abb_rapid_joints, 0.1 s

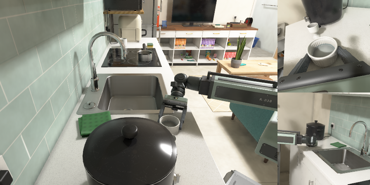R joints -20 24 63 -93 -91, 471 399 20, -35 82 -46, 92 39 0, 87. Torso joints 547. Camera 111 973 543, 61 -63 -48, -72 -70 0
MoveAbsJ [-20.3,24.3,62.9,-92.5,-91.5], vmax, fine, tool0;
g_MoveTo 86.8;
Set_torso [546.6];

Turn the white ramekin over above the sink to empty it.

g_MoveTo 81.7;
